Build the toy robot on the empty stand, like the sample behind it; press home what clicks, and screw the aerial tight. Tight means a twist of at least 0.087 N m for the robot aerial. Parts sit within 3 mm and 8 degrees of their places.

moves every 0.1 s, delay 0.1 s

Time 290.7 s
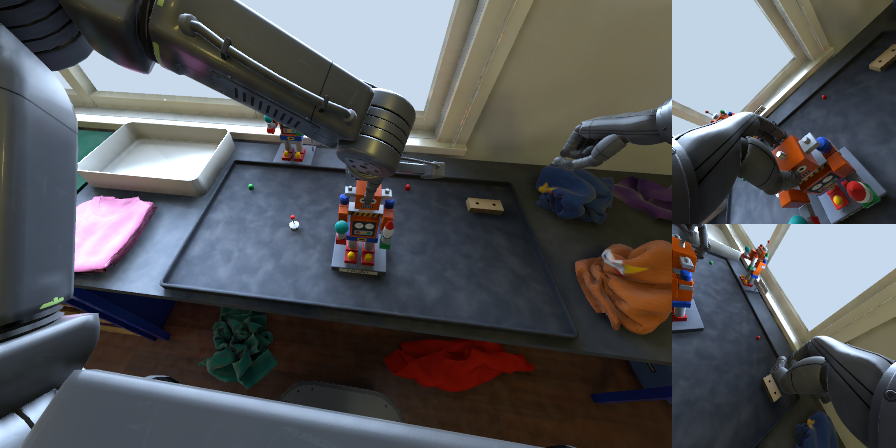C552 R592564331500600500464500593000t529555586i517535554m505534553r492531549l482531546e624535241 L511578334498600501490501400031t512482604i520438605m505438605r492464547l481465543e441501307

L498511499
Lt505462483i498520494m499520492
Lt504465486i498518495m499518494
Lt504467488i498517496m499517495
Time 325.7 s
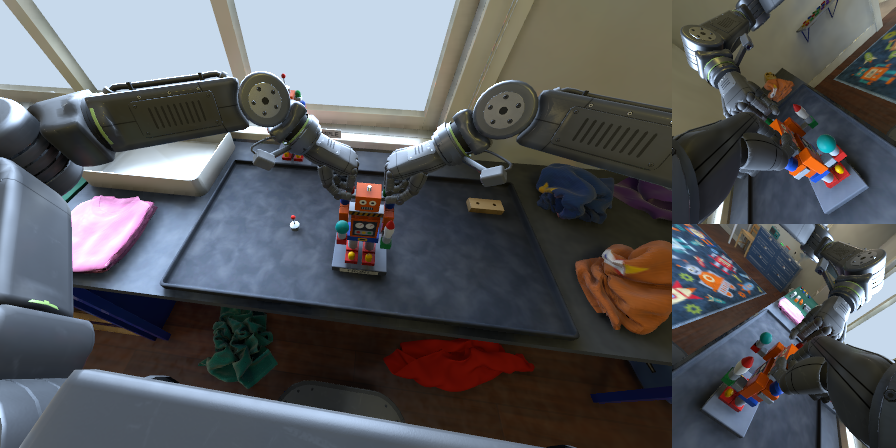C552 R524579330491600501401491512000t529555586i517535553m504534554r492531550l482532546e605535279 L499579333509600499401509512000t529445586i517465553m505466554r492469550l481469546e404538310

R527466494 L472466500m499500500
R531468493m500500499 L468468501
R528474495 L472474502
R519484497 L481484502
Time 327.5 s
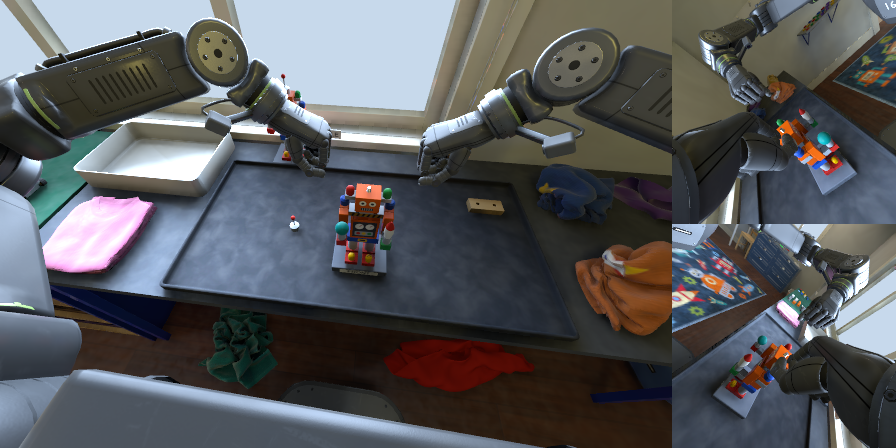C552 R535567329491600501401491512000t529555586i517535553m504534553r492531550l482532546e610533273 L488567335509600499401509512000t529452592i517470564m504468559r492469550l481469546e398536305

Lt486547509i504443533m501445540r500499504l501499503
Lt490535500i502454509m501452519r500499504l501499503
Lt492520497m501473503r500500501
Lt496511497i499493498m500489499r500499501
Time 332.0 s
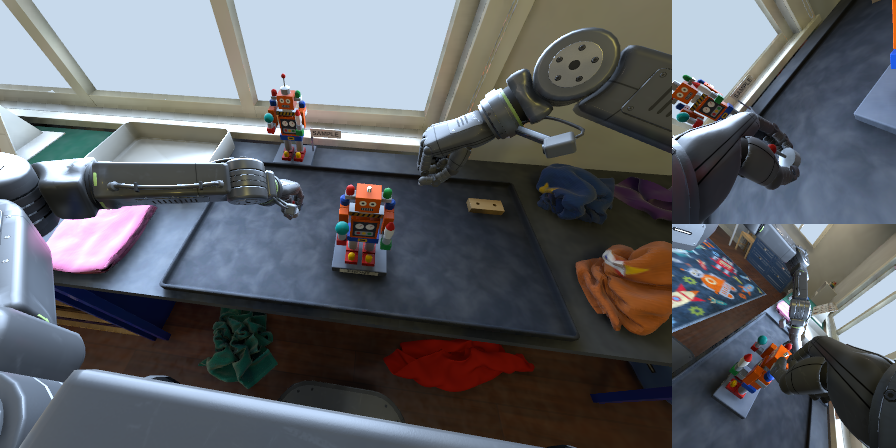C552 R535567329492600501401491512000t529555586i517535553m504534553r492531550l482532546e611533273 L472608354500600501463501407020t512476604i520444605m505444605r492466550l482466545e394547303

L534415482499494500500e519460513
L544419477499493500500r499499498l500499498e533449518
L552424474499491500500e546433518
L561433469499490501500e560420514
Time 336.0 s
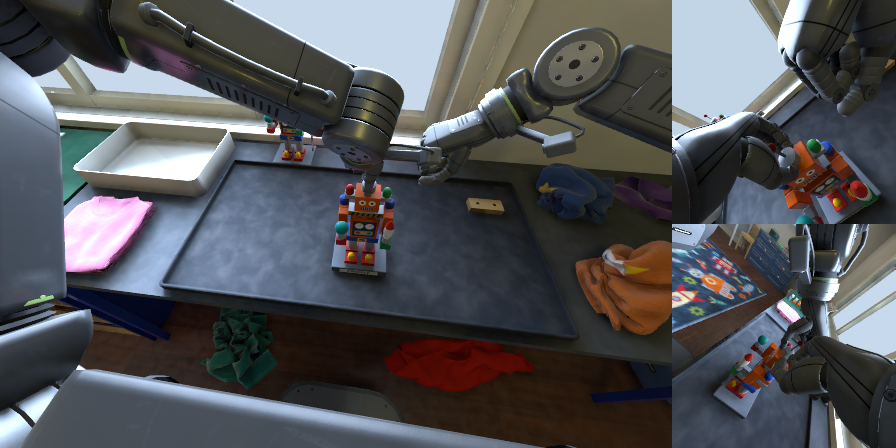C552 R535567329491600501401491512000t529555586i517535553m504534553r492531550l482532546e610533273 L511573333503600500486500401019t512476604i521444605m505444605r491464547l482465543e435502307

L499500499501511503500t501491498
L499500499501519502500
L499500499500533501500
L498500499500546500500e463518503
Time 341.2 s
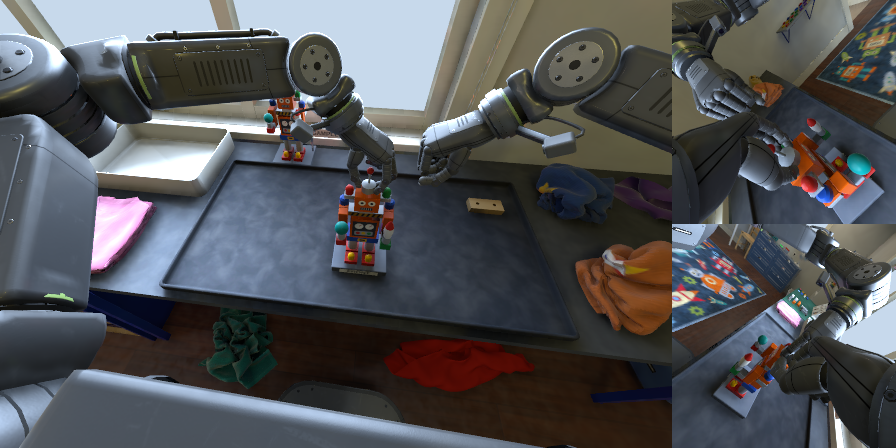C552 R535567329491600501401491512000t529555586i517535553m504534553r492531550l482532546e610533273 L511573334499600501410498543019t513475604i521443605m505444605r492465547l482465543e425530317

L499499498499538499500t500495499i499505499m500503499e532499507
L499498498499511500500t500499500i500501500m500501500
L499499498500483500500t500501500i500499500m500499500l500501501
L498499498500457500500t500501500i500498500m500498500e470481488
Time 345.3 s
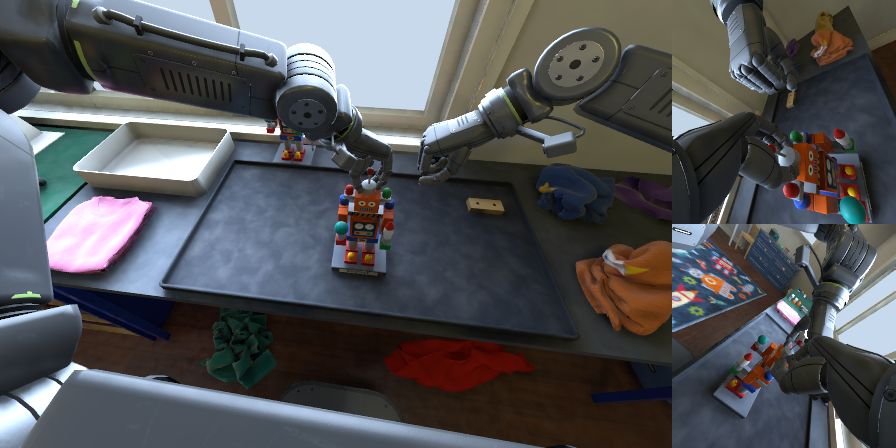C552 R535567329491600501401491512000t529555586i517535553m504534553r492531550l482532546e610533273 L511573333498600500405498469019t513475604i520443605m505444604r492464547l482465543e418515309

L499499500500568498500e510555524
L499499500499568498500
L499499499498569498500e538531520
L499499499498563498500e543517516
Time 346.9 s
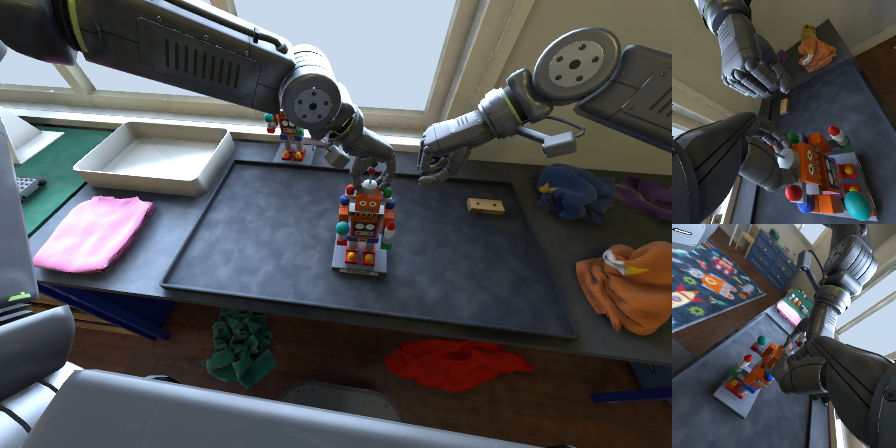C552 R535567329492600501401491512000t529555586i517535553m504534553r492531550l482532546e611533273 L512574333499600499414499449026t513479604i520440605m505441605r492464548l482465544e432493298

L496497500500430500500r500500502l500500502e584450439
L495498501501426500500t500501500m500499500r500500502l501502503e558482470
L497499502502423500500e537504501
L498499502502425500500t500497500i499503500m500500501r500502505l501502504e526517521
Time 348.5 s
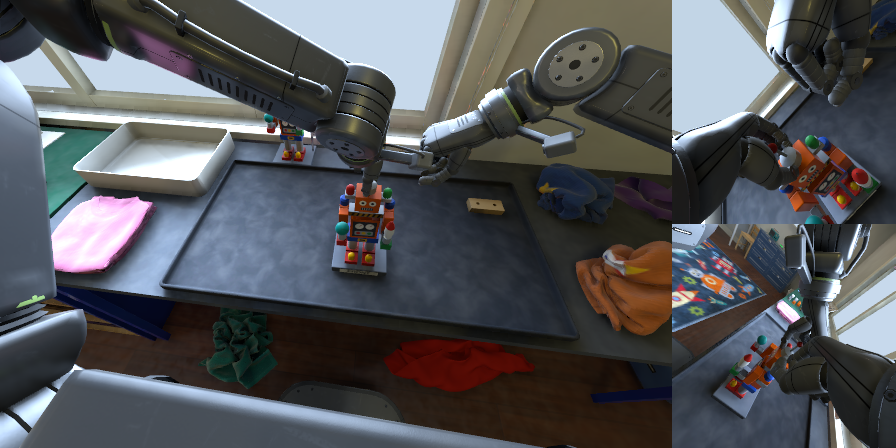C552 R535567329491600501401491512000t529555586i517535553m504534553r492531550l482532546e610533273 L511573333499600499456499410020t512476604i520443605m505444604r492466549l482467544e430501305

L498499499501567499500m500503499r499499499
L499499500502567498500i499508498
L499499500501567498500
L499499501501567498500
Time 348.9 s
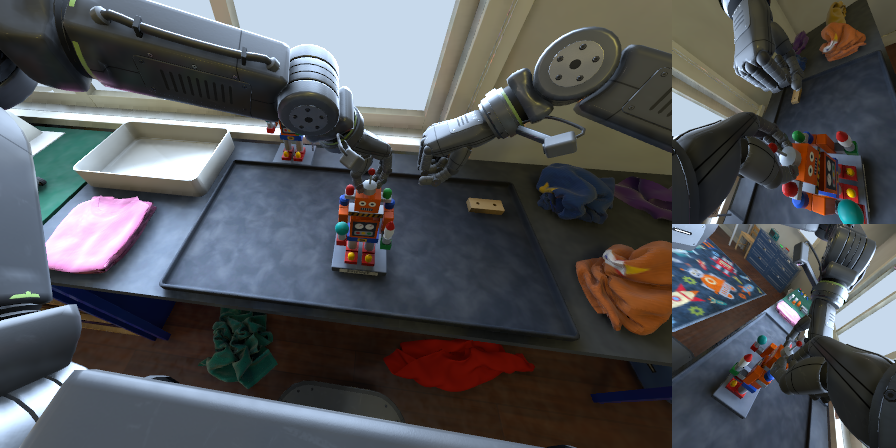C552 R535567329491600501401491512000t529555586i517535553m504534553r492531550l482532546e610533272 L511573333498600500408498461019t512475604i520442605m505444604r491465548l482466543e418513309

L499500500500568498500r500499499l500499499
L499500500500568498500e519549523
L499500499500569498500e531535520
L499499498500566498500e542522518
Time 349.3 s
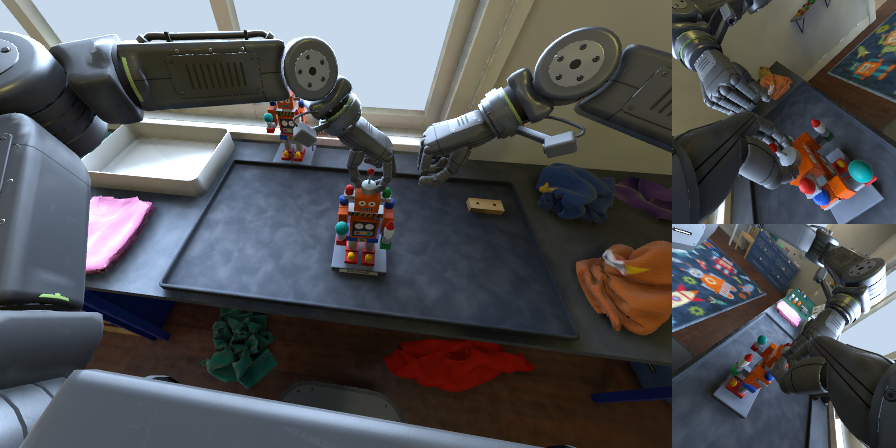C552 R535567329491600501401491512000t529555586i517535553m504534553r492531550l482532546e610533272 L511573334499600500405499531019t512475604i520442605m505444604r491464547l482465543e421529316

L500499498500558498500e541508512
L499499498500543499500t501494498i499506498m500503499e535497507
L499499498500517499500t501498500i500502500m500501500
L498499498501489500500t501500500i500499500m500499500
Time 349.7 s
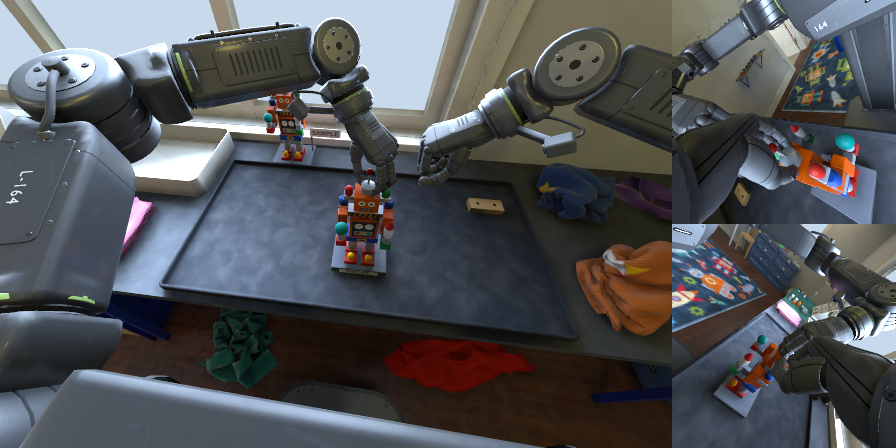C552 R535567329491600501401491512000t529555586i517535553m504534553r492531550l482532546e610532272 L511573333500600499432501573020t511476604i519442605m505444604r491464547l482465543e431530318

L498499498501461500500t501501500i500498500m500498500e472482489
L498499498500442501500t501501500i500497500m500497500
L499499498500430500500t501502500i500497500e464457475
L499499498500425499500m500499500
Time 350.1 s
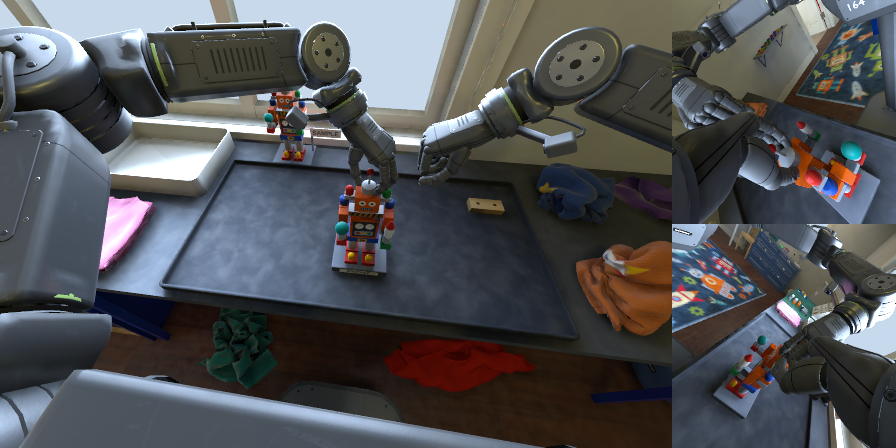C552 R535567329491600501401491512000t529555586i517535553m504534553r492531550l482532546e610533272 L511573334498600500406498534025t512477604i520439605m505441605r491464547l482465543e423523314

L501498497500424498500i500499500e500422460
L502498496500426497500t500502500i500501500r500500501l500501501
L502497495500429497500t500502500r500501504e572392430
L499497497500431498500t500502500i500501500r500501503l500502504e598403419
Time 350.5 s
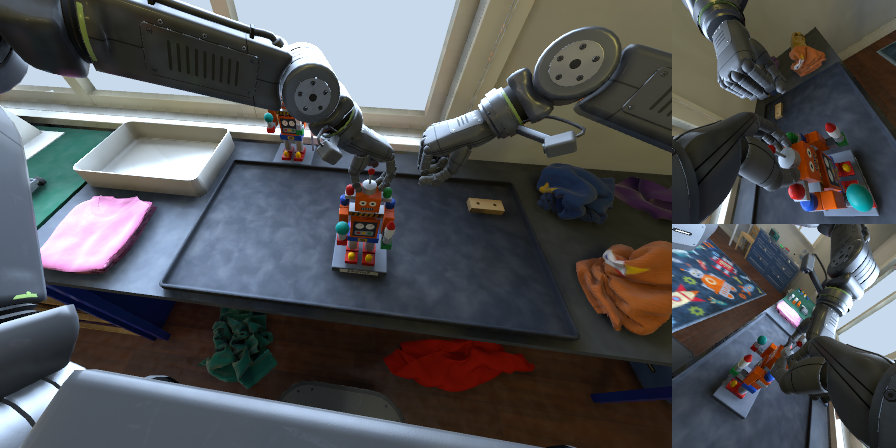C552 R535567329492600501401491512000t529555586i517535553m504534553r492531550l482532546e611533273 L512574333498600499410498456027t512480604i520440605m505440605r491465548l482466543e428497301

L496497498500429499500e595431427
L495497500501426499500r500500502e571467455
L496498501502424499500l501500503e545494487
L498498502502423499500t500499500i500501500m500499500r500501505l501500504e530513514
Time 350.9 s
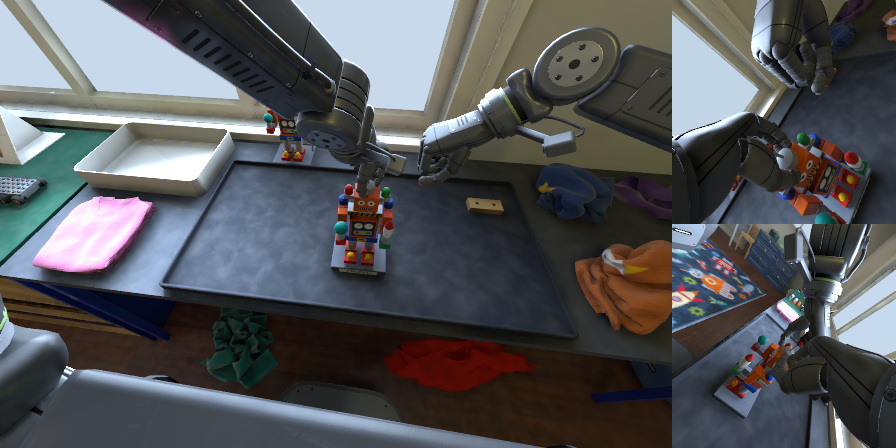C552 R535567329491600501401491512000t529555586i517535553m504534553r492531550l482532546e610533273 L511573333499600498465498406028t512481604i520440605m505440605r492465552l482467547e451481285

L499498501502431500500e522521526
L499499498501442500500t501494499i500503500m500502500r500501502l500500501e518524529
L499499497501460501500t500497500i500503500r500500501
L499499497501477500500t501500500i500504500m500504500e508513514
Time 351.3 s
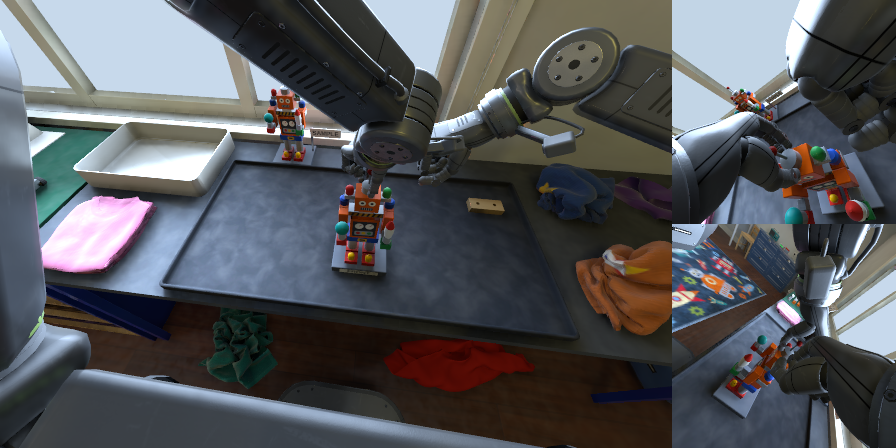C552 R535567329491600501401491512000t529555586i517535553m504534553r492531550l482532546e610533273 L511573333500600499530499404024t512478604i520442605m505441605r492466555l482467550e457487291

Li500501500m500502500
Lt501496499i500502499
Lt501491498i500504499m500501499r500500498l500500498
Lt500495499i500503499m501500500l501500498
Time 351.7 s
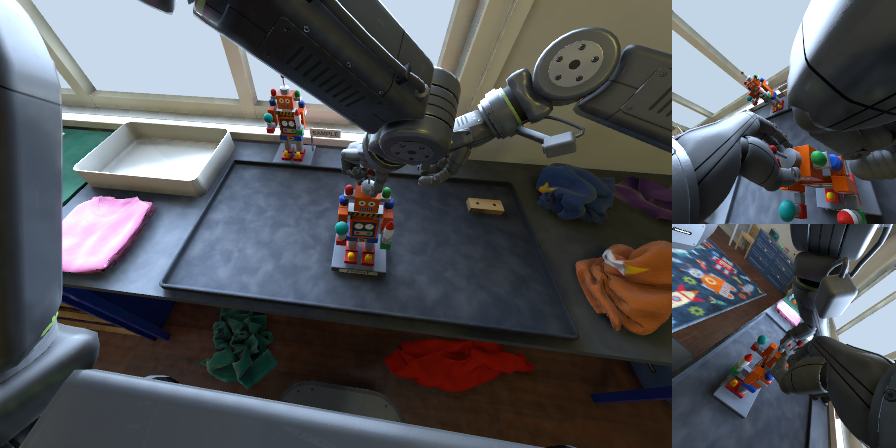C552 R535567329491600501401491512000t529555586i517535553m504534553r492531550l482532546e610533273 L511573333500600500538500408021t513477604i520443605m505443604r492466555l482467549e458488293

Lr500500497
L499499499500501500500t500495499i499504499m500501500l501500498
L499500500500503500500t500494499i499505499m500502499r500500498e495504506
L499500499500509500500t500493499r500500498l500500498e486507512
L499500499500517500500r500500498l500500498e476510517
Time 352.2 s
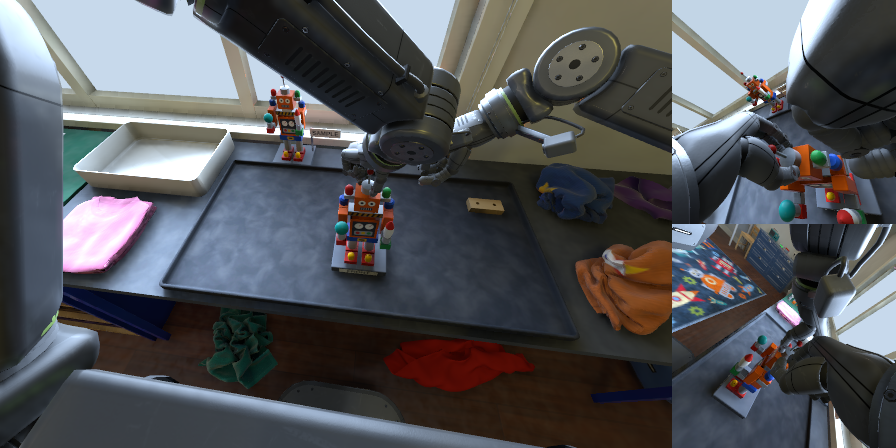C552 R535567329491600501401491512000t529555586i517535553m504534553r492531550l482532546e610533273 L511573333500600500535500406021t513477604i520443605m505443604r492467552l483467546e457489294

L499500499500531500500i499505499m500502500r500500498e457520527
L498500500500546500500t501493498r500500498l500499498e443526528
L498499500500557499500i499506499r500499498
L498499500501563499500t501492498m500503499
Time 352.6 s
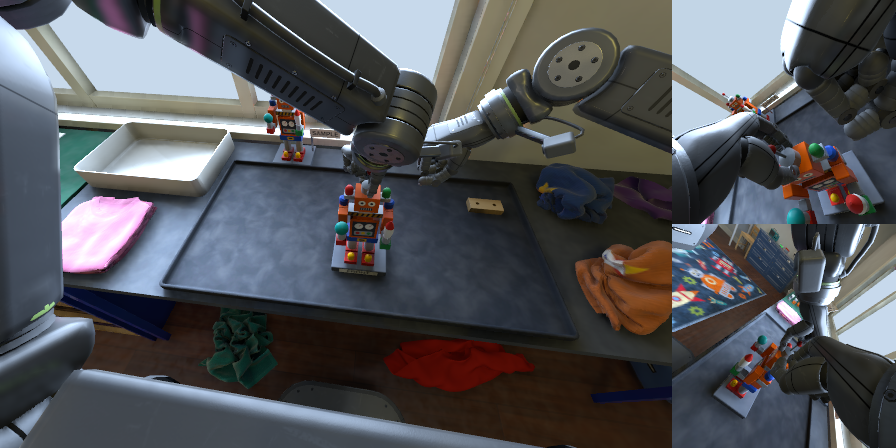C552 R535567329491600501401491512000t529555586i517535553m504534553r492531550l482532546e610533273 L511573333499600499496499400020t513476604i520443605m505443605r492466549l482466544e442495302

L498499499501566499500t501490498i500507499m500503499r500499499l500499499e439527512
L498499499501567499500t501489497m500504499r500499499
L498499499501568499500i499507498
L499499500501568498500
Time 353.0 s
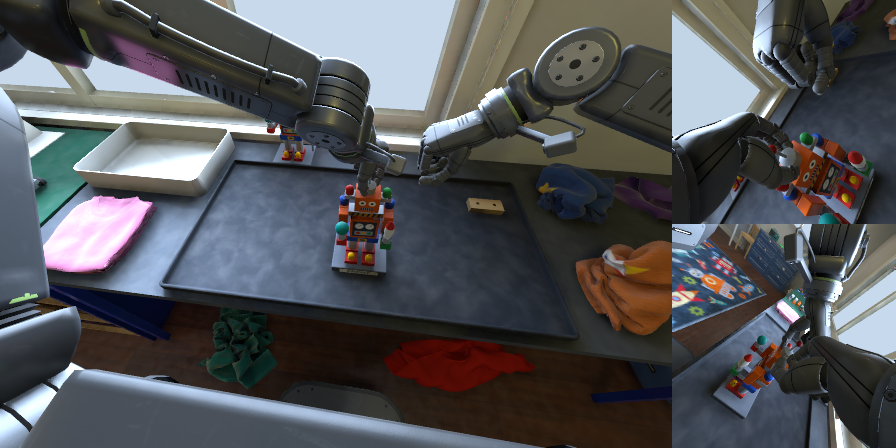C552 R535567329491600501401491512000t529555586i517535553m504534553r492531550l482532546e610533273 L511573333498600499432498426020t513476604i520443606m505443605r492465548l482465543e425503305

L499499501501567498500t500491498r499499499
L499499501500567498500
L499499501500567498500
L499500500499568498500e512554524
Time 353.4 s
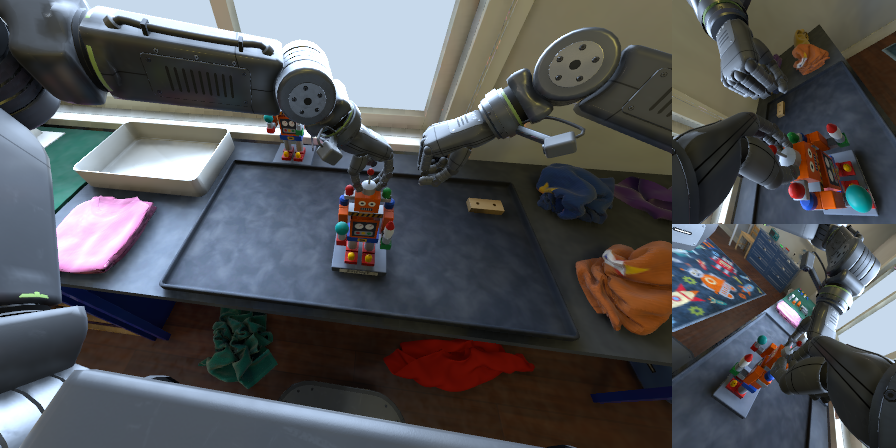C552 R535567329491600501401491512000t529555586i517535553m504534553r492531550l482532546e610533273 L511573334497600500401497488020t513476604i520443605m505444605r491464547l482465543e418520312

L499500500499568498500
L500500499499568498500e538529519
L500499498499561498500e542515515
L500499498499551498500t500493498m500504499e541502510
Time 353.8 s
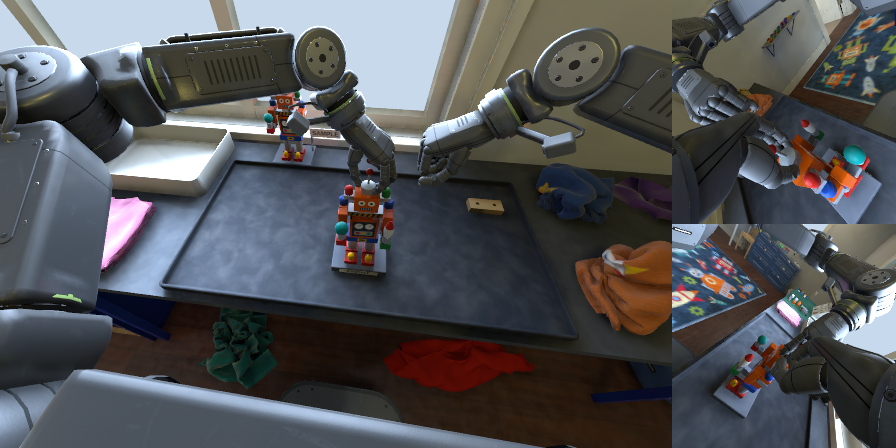C552 R535567329491600501401491512000t529555586i517535553m504534553r492531550l482532546e610533273 L511573334499600501417499555020t513475604i520443605m505443605r491464547l482465543e426531318

L500499498499527499500t500497499i500503499m500502499
L499499498499501499500t501500500i500499500m500499500
L499499498500472500500t500501500i500498500e479487492
L498499499500449500500t500501500i500498500m500498500
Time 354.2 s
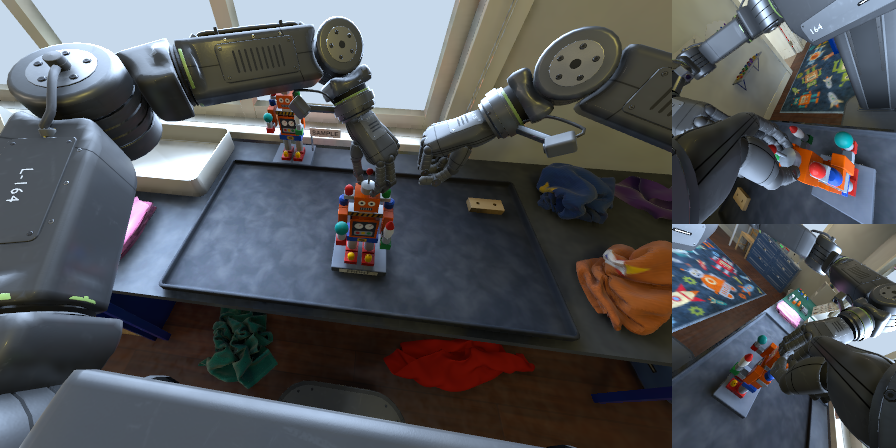C552 R535567329491600501401491512000t529555586i517535553m504534553r492531550l482532546e610532272 L511573333500600500426500567022t513477604i520442605m505442605r491464547l482465543e429529318

L498499499500434500500t500502500i500497500m500498500e463463478
L499498498500427499500m500498500
L500498497499425499500e491429464
L502498496500425498500
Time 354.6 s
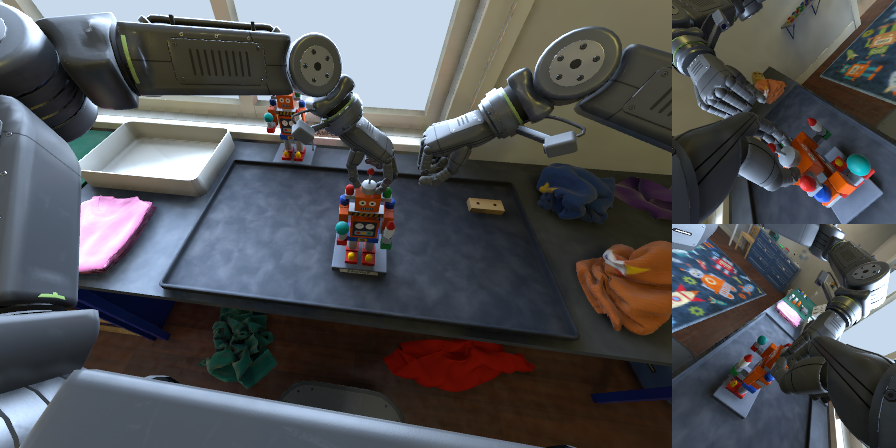C552 R535567329491600501401491512000t529555586i517535553m504534553r492531550l482532546e611533272 L511573334498600500400498501027t513479604i520439605m505440605r491464547l482465543e420515310

L502498495500427498500t500502500i500501500m500501500r500500501l500500501
L501498496500429498500m500501500r501503503l500502504
L497497498500429499500e601420422
L496497500500426499500r500502503e582455444
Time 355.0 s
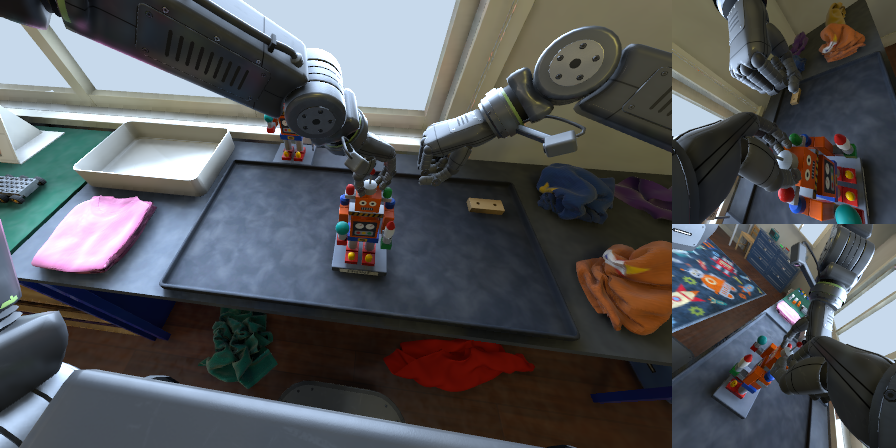C552 R535567329491600501401491512000t529555586i517535553m504534553r492531550l482532546e610533273 L512573333499600498427498431027t513480604i520440605m505441605r492467550l482467546e441485290

L496498502501424500500t500501500l500500502e554486477
L497499503502423500500m500501500l501500501e535508507
L498499502502428501500t500496500i500505500m499500500r500499504l501500503e525519523
L499498499502438501500i500502500m500501500e519524529
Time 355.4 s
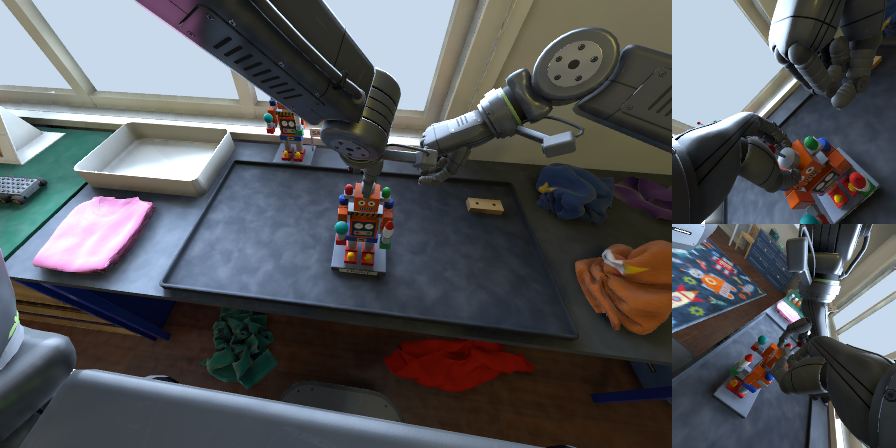C552 R535567329491600501401491512000t529555586i517535553m504534553r492531550l482532546e610533273 L511573334500600498498498400027t513480604i520441605m505440605r492467552l482467548e455483287

L500498497501454501500t501491498i499504499m500504499r500499501l500499500e514523526
L500499497501472501500t501488497i499504498m500506498r500500498l500500498e507518521
L499500498500491501500l501500498e496514519
L498500499500508500500i500506499m500504499r500500498l501500498e481513519
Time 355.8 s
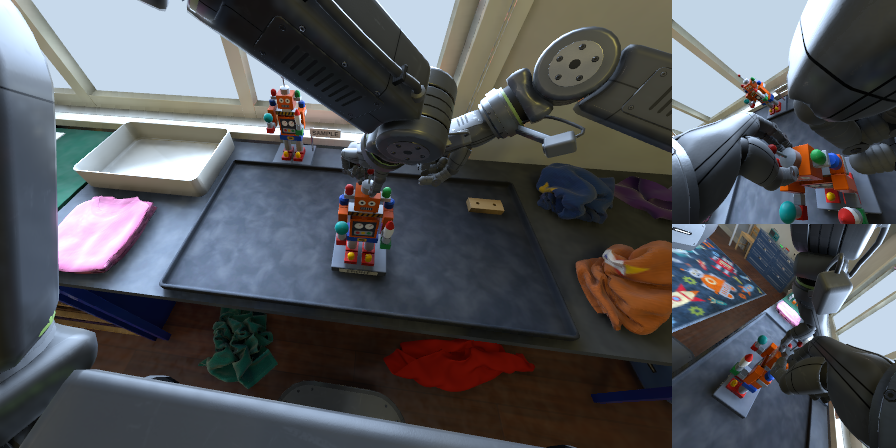C552 R535567329491600501401491512000t529555586i517535553m504534553r492531550l482532546e610533273 L511573333500600500536500407020t511476604i520443605m505443604r492467552l482467548e457488293

L498499499500526500500r500500498l501499498e463516524
L498499499500543499500t502491498r500500498l500500498e444526530
L498499499500556499500i499507498m500504499r500500498l500500498e433531529
L498499500501563499500t501490497r500500498l500500498
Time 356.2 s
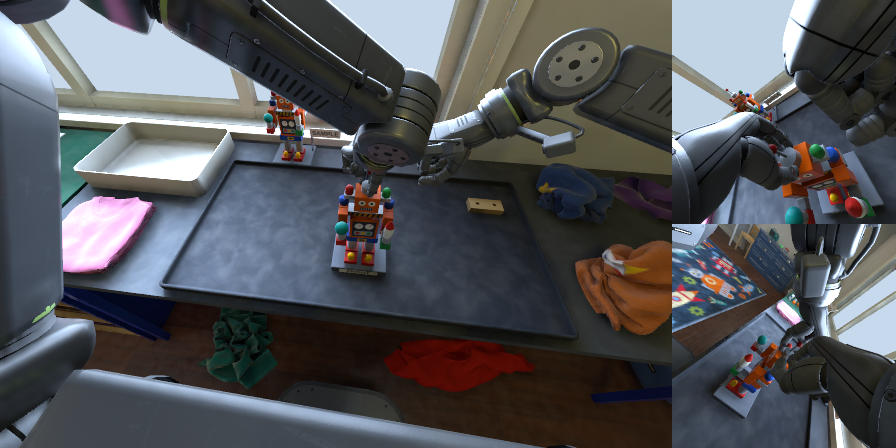C552 R535567329491600501401491512000t529555586i517535553m504534553r492531550l482532546e610533273 L511573333500600499501499400020t512476604i520443605m505444604r492467550l482467546e444494301

L498499499501566499500
L499499499501567499500
L499499499501567499500r500499499l500499499e451533509
L499499500501567498500
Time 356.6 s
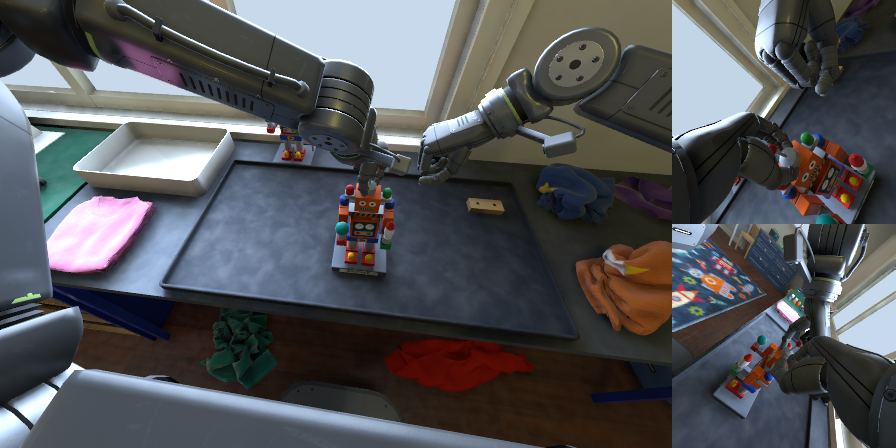C552 R535567329491600501401491512000t529555586i517535553m504534553r492531550l482532546e610533272 L511573333498600499436498423019t512475604i520443605m505444604r492466549l482466544e425504306

L499499500501567498500
L499499500501567498500
L499499500500567498500t501491498r500499499l500499499
L499499500500567498500e508555524
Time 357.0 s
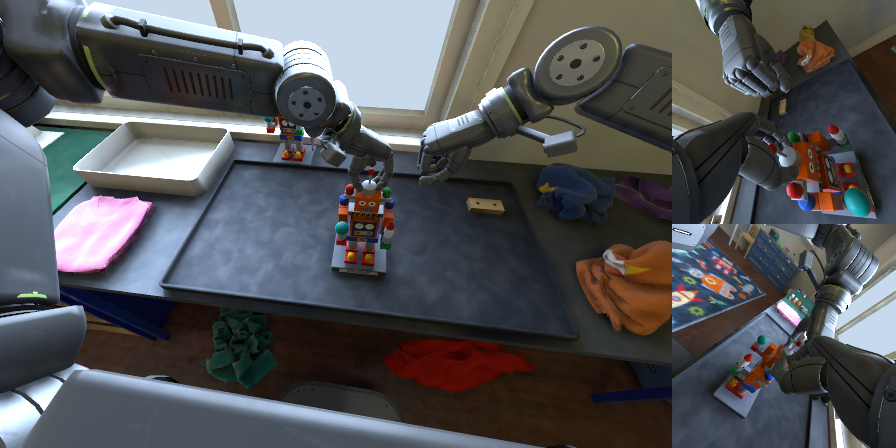C552 R535567329491600501401491512000t529555586i517535553m504534553r492531550l482532546e610533272 L511573333498600500401498483019t512475604i520443605m505444604r492465548l482465543e417519311

L499499500500568498500
L499499499500569498500e535532520
L500499499499564498500e542519516
L500499498499555498500e542504511
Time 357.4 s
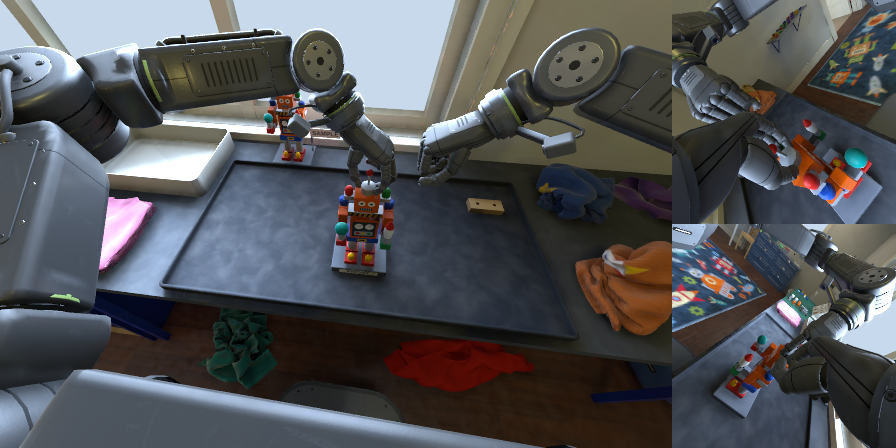C552 R535567329491600501401491512000t529555586i517535553m504534553r492531550l482532546e610533272 L511573334499600500414499552019t512475604i520443605m505444605r492465547l482465543e425531317

Lt500495499i499504499m500503499
L499499498500509499500t500499500i500501500m500501500e509491500
L498499499501480500500t500501500i500499500m500499500
L498499499501455501500t500501500i500498500m500498500
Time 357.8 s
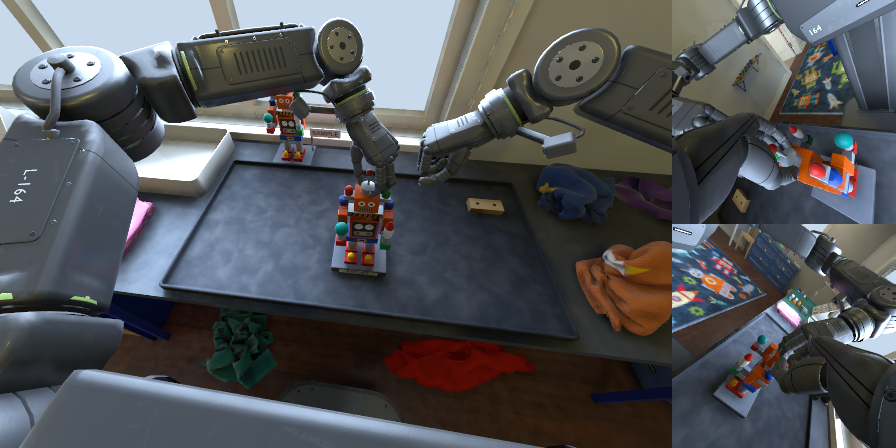C552 R535567329491600501401491512000t529555586i517535553m504534553r492531550l482532546e610533272 L511573333500600499428500569021t512477604i520442605m505443605r492465547l482465543e430529318

L498499499500445500500t501501500i500497500m500497500e464475483
L499498498500449499500i500498500
L499498498500460498500
L500498498500468499500t500501500i500501500
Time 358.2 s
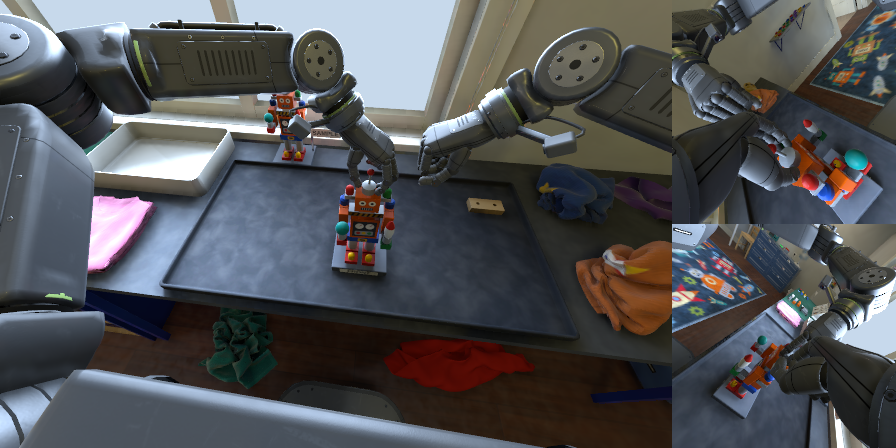C552 R535567329491600501401491512000t529555586i517535553m504534553r492531550l482532546e610533273 L511573334499600500403499523025t513478604i520440605m505441605r492465547l482465543e421522313

L500499499500472499500t500503500r500500501l500500502
L499499499500474499500r500501505l500502504
L499499498500468500500l501502505e503464483
L500500497500455500500l500501503e521437470
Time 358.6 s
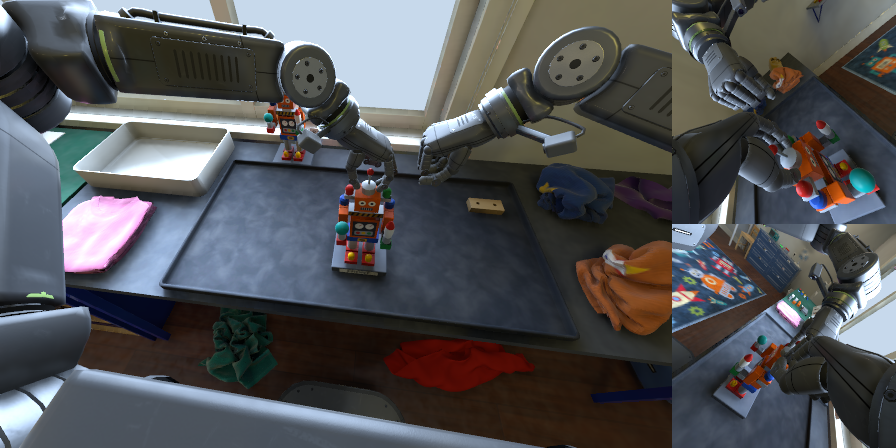C552 R535567329491600501401491512000t529555586i517535553m504534553r492531550l482532546e610533273 L511573334500600500400500493027t513480604i520441605m505440605r492466551l482466546e419514310

L502500496499443500500t500501500
L502499496499435500500r500500502l500500501e587397429
L499498497499431500500e604412420
L496498500500427500500i500499500l500500501e592443435
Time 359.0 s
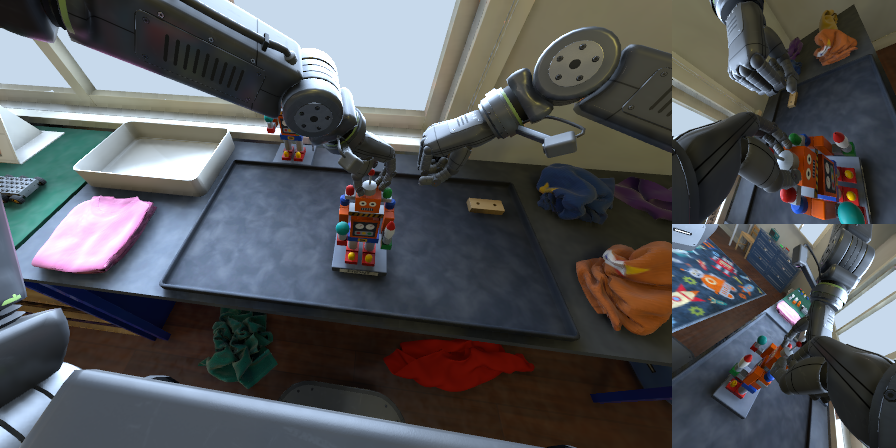C552 R535567329491600501401491512000t529555586i517535553m504534553r492531550l482532546e610533273 L512574332499600498423498436027t512481604i520441605m505440605r492466553l482466548e438487293

L496498502501424500500r500500502l500500501e563478466
L497498503502423500500l501501502e539503499
L498499502502425500500t500497500i500503500m500499500e527517520
L499499500502435501500t500496500i500504500e521523528
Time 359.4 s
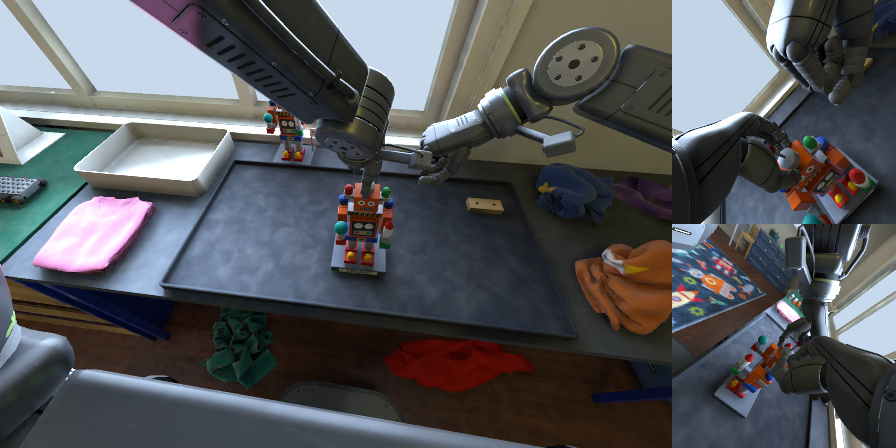C552 R535567329491600501401491512000t529555586i517535553m504534553r492531550l482532546e610533273 L511573334500600499493499400028t512481604i520441605m505440605r492466555l482467550e454482286

L500499497501448501500t500496500i500504500e517523528
L500499497500467501500i499500500m500502500
Lt501493498i499501499m500505499r500500498l500500498
L499500498t502490497i499503499m500506499
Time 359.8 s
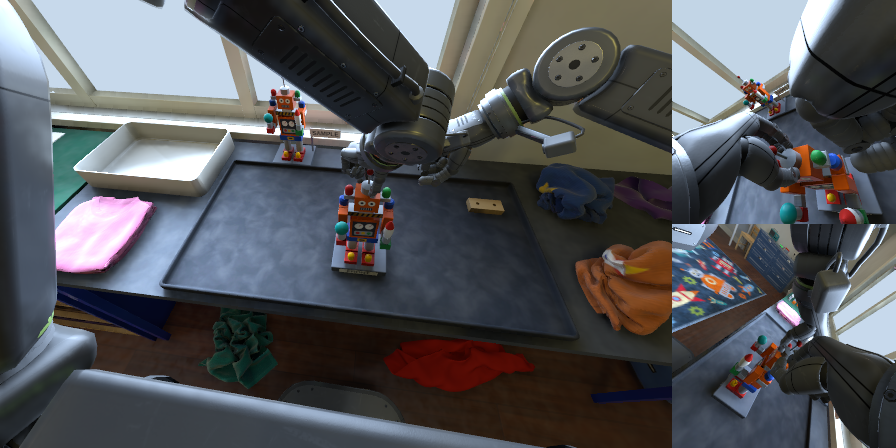C552 R535567329491600501401491512000t529555586i517535553m504534553r492531550l482532546e610533273 L511573333500600500537500407023t512478604i520443605m505441605r492466555l482467550e458488292

Lt501495498i500502499m500503499r500500497
Lt501495499i500504500m500502500l501500498
Lr499500498
Li499504499r499500498l500500498
L499499499500502500500t501494499i499505499m500503499r500500498l500500498e496504505
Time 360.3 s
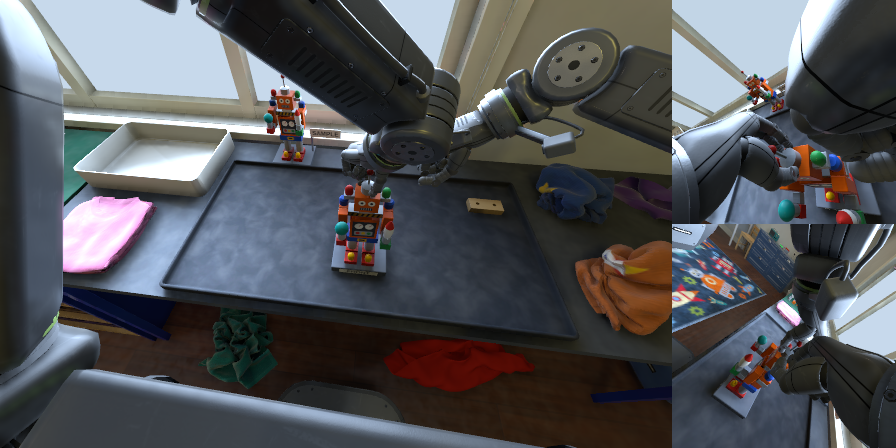C552 R535567329491600501401491512000t529555586i517535553m504534553r492531550l482532546e610533273 L511573333500600500538500408021t512477604i520443605m505443605r492466552l483467547e459488293

L499499499501505500500e492506508
L499499499501511500500t501493499r500500498l500500498e483508513
L498500499500519500500e473512518
L498499499500533500500e457518524
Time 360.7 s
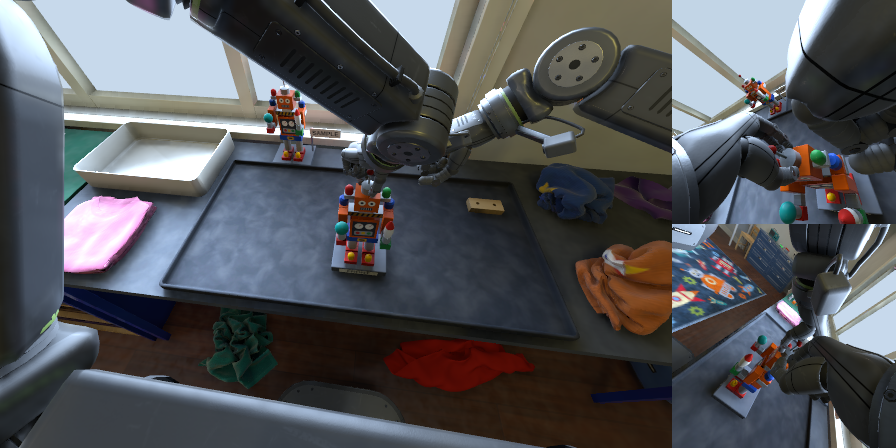C552 R535567329491600501401491512000t529555586i517535553m504534553r492531550l482532546e610533273 L511573333500600500530500405020t512477604i520443605m505444604r492466549l482467545e454490296

L498500499500545500500r500499498l500499499e445524526
L498499499501554500500t500492498
L498499499501558499500
L499499499501559499500i499506498m500503499r500499499l500499499
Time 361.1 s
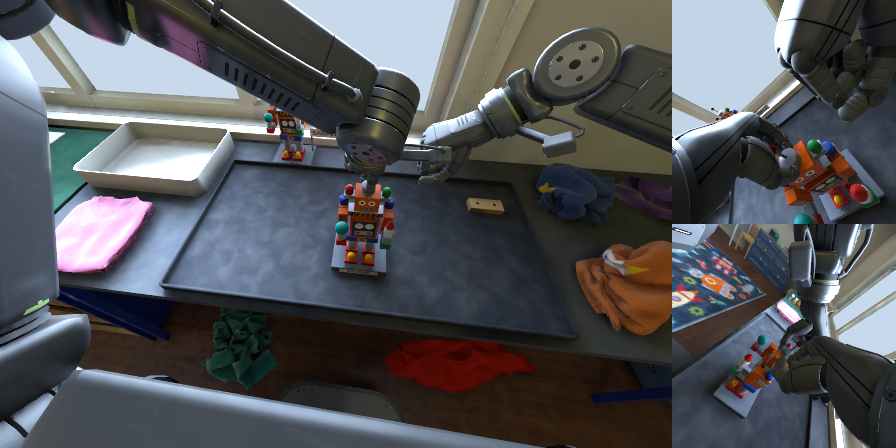C552 R535567329491600501401491512000t529555586i517535553m504534553r492531550l482532546e610533273 L511573333499600500471500404020t513476604i520443605m505443604r492465548l482466544e438496302

L499499499500558499500t500490497m500504499e450525509
L499499499501550499500
L499499499501538499500t500493498i500505499m500503499
L499499499501516499500t500498500i500501500m500501500
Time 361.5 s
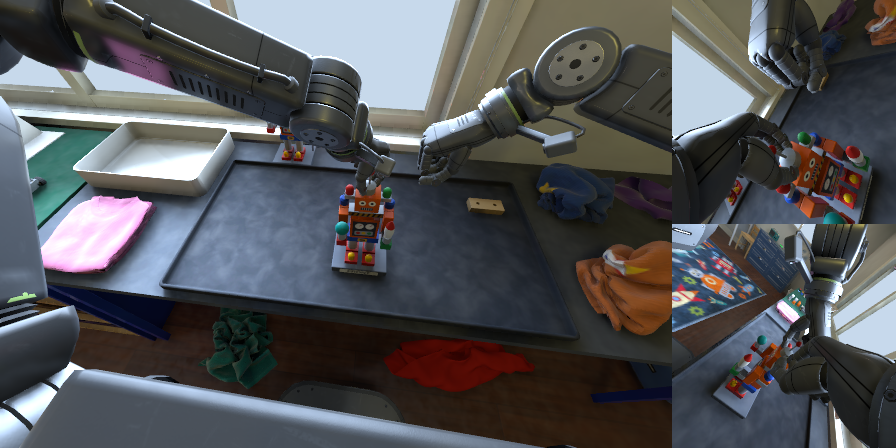C552 R535567329491600501401491512000t529555586i517535553m504534553r492531550l482532546e610533272 L511573333499600500431500428020t512476604i520443605m505443605r492465547l482465543e425503305

L499499499500493499500t500501500i500499500m500499500
L500499499500471500500t500502500m500498500e522484495
L500499498500455500500t500502500i500498500m500498500
L500499499500446500500t500502500
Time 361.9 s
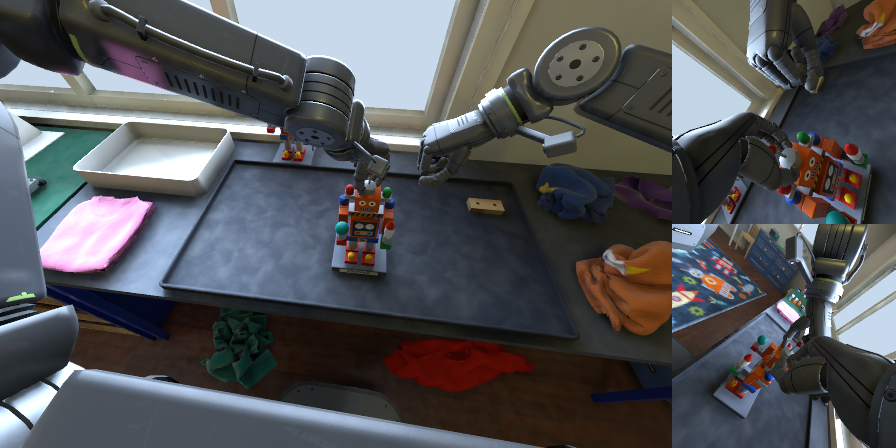C552 R535567329491600501401491512000t529555586i517535553m504534553r492531550l482532546e610533273 L511573333500600500444500417024t512478604i520441605m505441605r492465547l482465543e428501304

L500499499500441500500m500499500e552480493
L500499500501440500500
L500499499501441501500t501498500i500503500m500503500r500502508l501502507
L499499499501449501500i500501500m500501500e549493494
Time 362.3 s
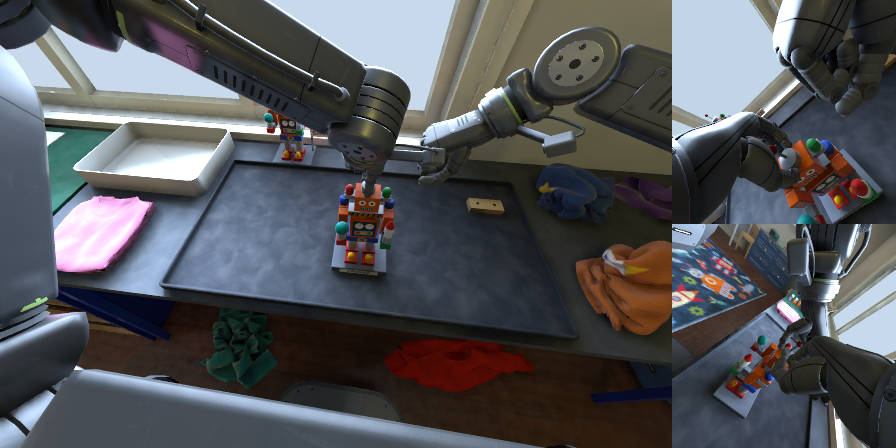C552 R535567329491600501401491512000t529555586i517535553m504534553r492531550l482532546e610533273 L511573334500600500503500400025t512479604i520441605m505441605r492465548l482466544e443495302

L499499498500460501500t501493499i500503500m500502500r500501506l500501505e541493491
L499500498500475500500t501489497i499505499m500504499r500499499l500499499e529492489
L499500499500487500500t501488497r500500497l501500498
Li499506498m500505498l501500498
